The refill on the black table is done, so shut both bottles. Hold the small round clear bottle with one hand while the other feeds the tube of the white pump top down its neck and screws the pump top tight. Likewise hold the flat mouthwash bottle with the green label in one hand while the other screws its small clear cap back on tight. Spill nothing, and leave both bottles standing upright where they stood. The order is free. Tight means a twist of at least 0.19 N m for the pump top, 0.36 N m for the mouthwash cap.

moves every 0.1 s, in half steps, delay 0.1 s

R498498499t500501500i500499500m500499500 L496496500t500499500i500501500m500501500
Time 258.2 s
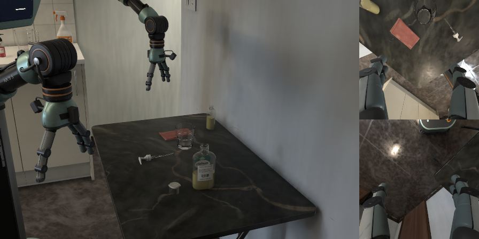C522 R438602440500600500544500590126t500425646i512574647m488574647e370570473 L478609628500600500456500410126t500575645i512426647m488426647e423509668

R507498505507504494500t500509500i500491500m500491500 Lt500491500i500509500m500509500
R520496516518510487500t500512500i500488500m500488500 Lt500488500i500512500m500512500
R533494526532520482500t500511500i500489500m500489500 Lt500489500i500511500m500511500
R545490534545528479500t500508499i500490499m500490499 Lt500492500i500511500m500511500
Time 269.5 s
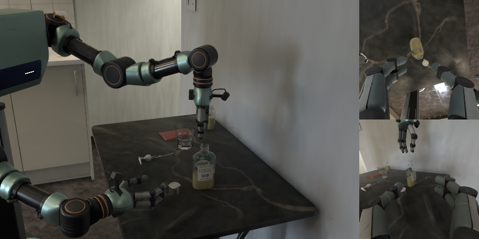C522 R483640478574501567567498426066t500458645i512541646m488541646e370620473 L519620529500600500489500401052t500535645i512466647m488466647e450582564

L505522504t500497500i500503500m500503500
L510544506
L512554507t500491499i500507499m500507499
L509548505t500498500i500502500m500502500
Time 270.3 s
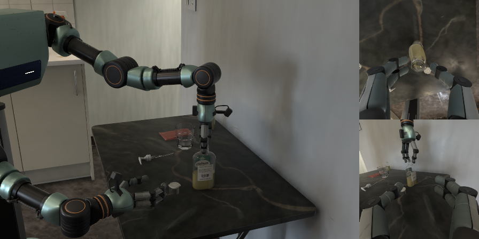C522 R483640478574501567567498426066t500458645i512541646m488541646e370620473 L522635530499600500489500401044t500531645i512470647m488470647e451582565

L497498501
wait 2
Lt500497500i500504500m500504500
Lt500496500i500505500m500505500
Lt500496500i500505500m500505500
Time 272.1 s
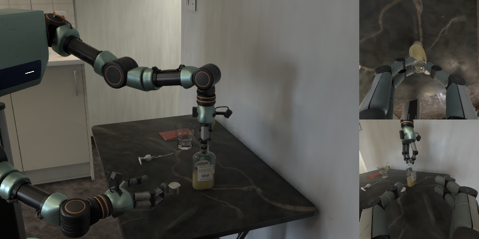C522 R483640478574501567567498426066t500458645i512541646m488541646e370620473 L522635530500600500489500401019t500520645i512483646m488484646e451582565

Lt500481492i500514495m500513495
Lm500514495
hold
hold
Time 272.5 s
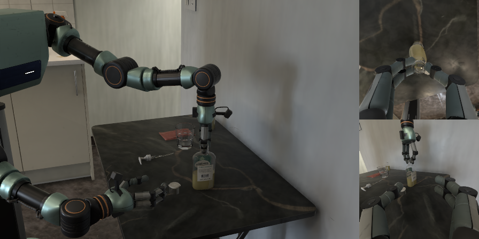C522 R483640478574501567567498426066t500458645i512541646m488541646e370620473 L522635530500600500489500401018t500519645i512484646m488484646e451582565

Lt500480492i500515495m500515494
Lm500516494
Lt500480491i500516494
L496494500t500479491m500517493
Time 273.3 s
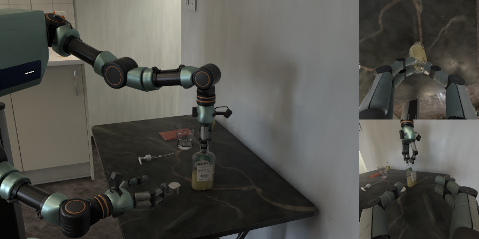C522 R483640478574501567567498426066t500458645i512541646m488541646e370620473 L522635530500600500489500401018t500519645i512484646m488484646e451582565

Rt500505500i500497500m500497500 L493476495498498499500i500519492
Rt500503500i500498500m500498500 L487460482498492499500t500476489
Rt500505500i500496500m500496500 L473454458498484499500m500520492
Rt500499500i500499500m500499500 L460460436500474500500t500475488i500520492m500521491
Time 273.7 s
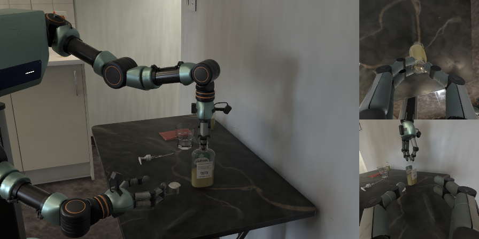C522 R484640478574501567567498426060t500461646i512538646m488538646e370620473 L521630527500600499493499400018t500519645i512484646m488484646e450582564

Rt500499500 L451476421500470500500
Ri500501500m500501500 L448490418500468500500
L445500421499468502500
R502496505 L444502423497466501500
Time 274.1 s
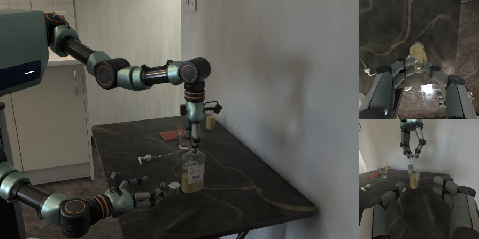C522 R483640478574501567567498426059t500461646i512537646m488537646e370620473 L511626511500600499514499401018t500519645i512484646m488484646e446581556

R518498520 L444500427498468499500
R537498538 L448498435498472499500
R548498548499500502500 L458496447497478501500
R552498550 L468496462497482501500
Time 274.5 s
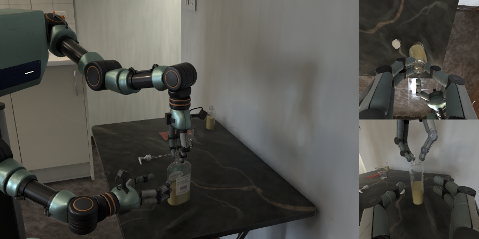C522 R489641483574501567567498426060t500461646i512538646m488538646e374618475 L501627496500600498535498406018t500519644i512484646m488484646e440580548

R542500542 L483496483
R531498531
R514498518
hold
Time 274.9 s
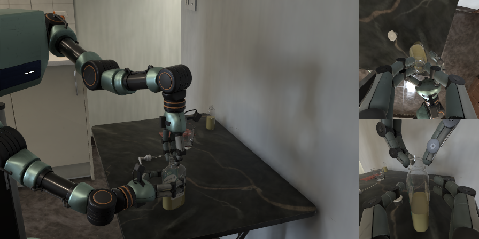C522 R497641490574502567567498426060t500461646i512538646m488538646e383612477 L498627492500600497541498409018t500519644i512484646m488484646e438579545

hold
hold
hold
hold
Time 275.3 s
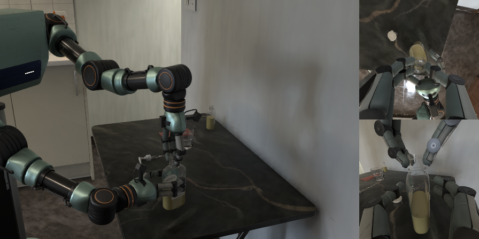C522 R497641491574502567567498426060t500461646i512538646m488538646e384612477 L498627492500600497540498409018t500519644i512484646m488484646e438579545

R497496503
L497498503
hold
hold
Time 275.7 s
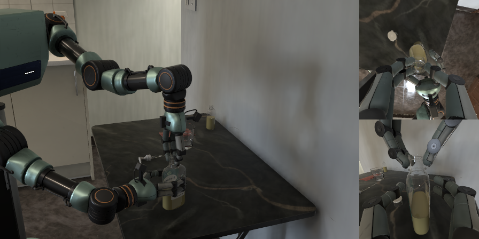C522 R497641491574502567567498426060t500461646i512538646m488538646e383612477 L498627492500600497540498409018t500519645i512484646m488484646e438579545

L497496503
Rt500504500i500496500m500496500
R497496501t500505500i500495500m500495500
Rt500505500i500495500m500495500
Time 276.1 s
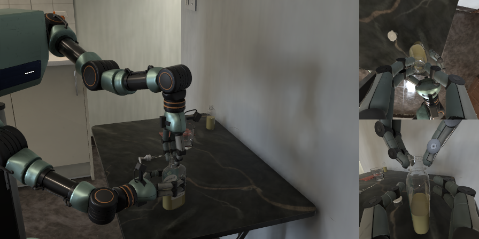C522 R497641491574502567567498426057t500463646i512536646m488536646e383612477 L498627492500600497540498409018t500519645i512484646m488484646e438579545

Rt500505500i500495500m500495500
Rt500505500i500495500m500495500
Rt500505500i500495500m500495500
Rt500505500i500495500m500495500
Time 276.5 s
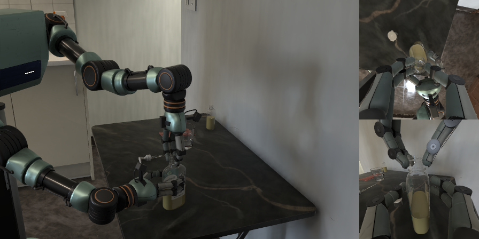C522 R497641491574502567567498426045t500469646i512530647m488530647e383612477 L498627492500600497540498409018t500519644i512484646m488484646e438579546

Rt500501500i500495500m500495500
Rt500499500i500495500m500495500
Rt500506498i500497499m500497499
Rt500518495i500490497m500490497
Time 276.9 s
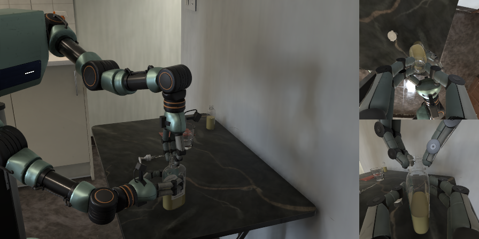C522 R497641491574502567567498426041t500469646i512526647m488526647e383612477 L498627492500600497540498409017t500519644i512484646m488484646e438579546

Rt500528490i500483494m500483494
Rt500529488i500480493m500480493
Ri500479493m500479493
Rt500528489
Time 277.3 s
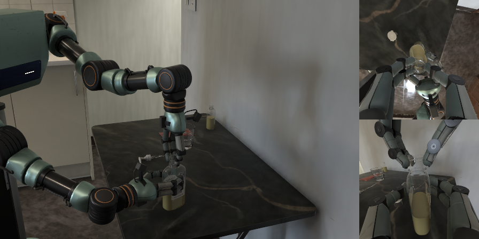C522 R497641491574502567567498426037t500472645i512526646m488526646e383612477 L498627492500600497540497409017t500519645i512484646m488484646e438579545

hold
hold
L497498503t500487495i500510496m500511496
Lt500499500i500501500m500501500
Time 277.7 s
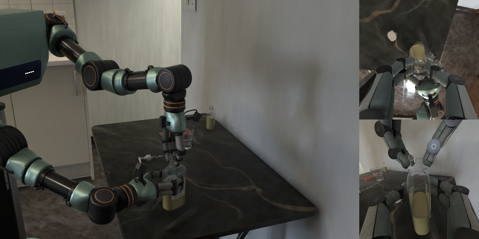C522 R497641491574502567567498426037t500472645i512526646m488526646e383612477 L498627492500600497541497409018t500519645i512484646m488484646e438579545

Lt500501500i500499500m500499500
Lt500502500i500497500m500497500
Lt500503500i500497500m500496500
Lt500508500i500490500m500490500
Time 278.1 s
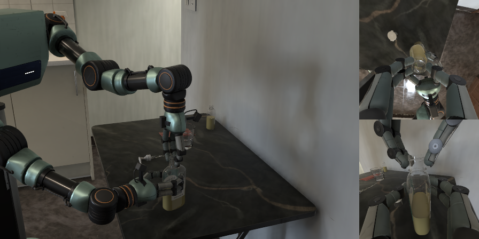C522 R497641491574502567567498426037t500473645i512526646m488526646e383612477 L498627492500600497540497409023t500522645i512481647m488482647e438579545

Lt500517500i500483500m500483500
Lt500513500
hold
hold
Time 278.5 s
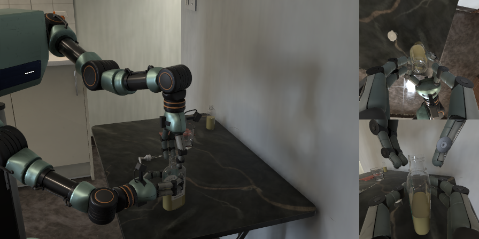C522 R497641491574502567567498426037t500473645i512526646m488526646e383612477 L498627492500600497540498409053t500536645i512466647m488466647e438579546

hold
hold
L500484506501500498500
L506464511499502497500
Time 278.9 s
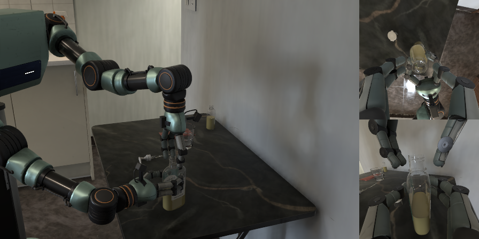C522 R497641491574502567567498426037t500473645i512526646m488526646e383612477 L498627492500600497540498409056t500537645i512464647m488464647e438579546

L526454527498506493500
L550462554499514487500
L556488577498520484500
L546514593499526485500
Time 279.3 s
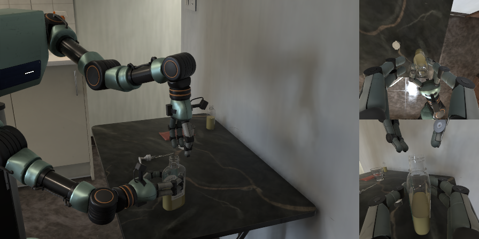C522 R497641491574502567567498426037t500473645i512526646m488526646e383612477 L506620499506600496534494406056t500537645i512464647m488464647e440580548

R499496504 L518540593502528490500
L490560586505528493500
L468576567506526500500
L457588552509526505500
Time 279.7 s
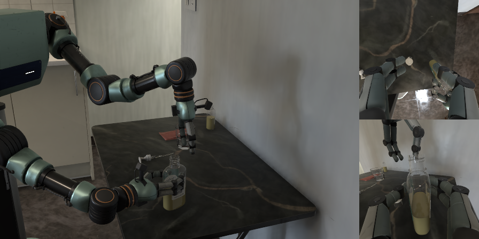C522 R498641491574502567567498426037t500473645i512526646m488526646e384612477 L509629517512599495515494401056t500537645i512464647m488464647e438595558

L454588531507526509500
L456590515506524511500
L465578502506522511500
L476560491505518510500
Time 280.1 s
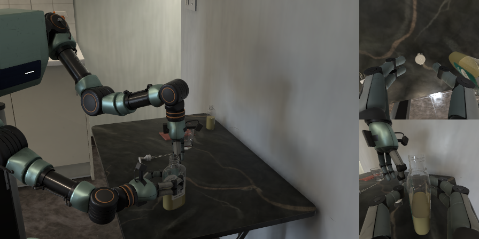C522 R498641491574502567567498426037t500473645i512526646m488526646e384612477 L500648523505600499497499400056t500537645i512464647m488464647e431607563

L485536488503514508500
L492512493
hold
hold
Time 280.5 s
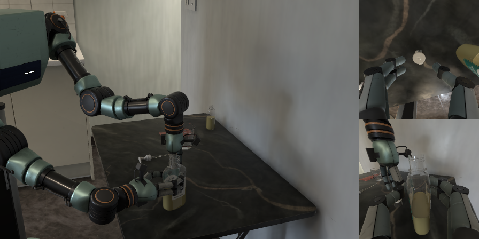C522 R498641491574502567567498426037t500473645i512526646m488526646e384612477 L498655521500600501489501401056t500537645i512464647m488464647e430607562

hold
hold
hold
L498498499
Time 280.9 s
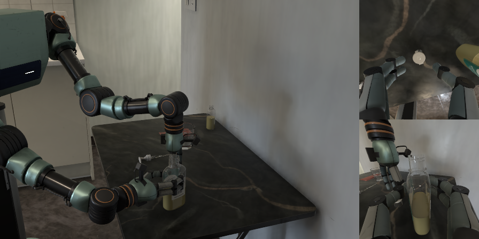C522 R498641491574502567567498426037t500473645i512526646m488526646e384612477 L498655521500600501489501401056t500537645i512464647m488464647e430607562

hold
hold
hold
L500520500t500498500i500502500m500502500
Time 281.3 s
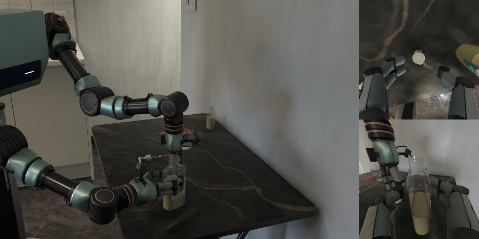C522 R498641491574502567567498426037t500473645i512526646m488526646e384612477 L498655521500600501489501401056t500537645i512464647m488464647e430607562

L503542499498500499500t500492499i500506499m500506499
L503550499t500498500i500502500m500502500
L500544500t500492499i500507499m500507499
L498536499t500502500i500499500m500499500
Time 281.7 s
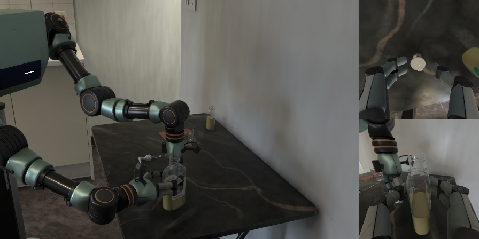C522 R498641491574502567567498426037t500473645i512526646m488526646e384612477 L498663521500600500489500401048t500533645i512467646m488467646e430607562

L497530501i500499500
L497516501t500504501
hold
hold
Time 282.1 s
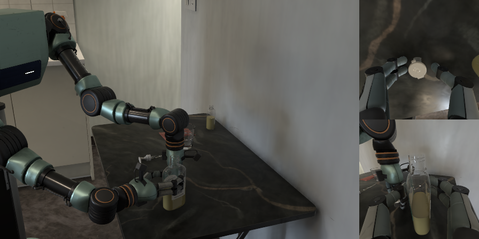C522 R498641491574502567567498426037t500473645i512526646m488526646e384612477 L498669521500600500489500401050t500534645i512467646m488467646e430608563

hold
Lt500495500i500505500m500504500
hold
Lt500495500m500504500
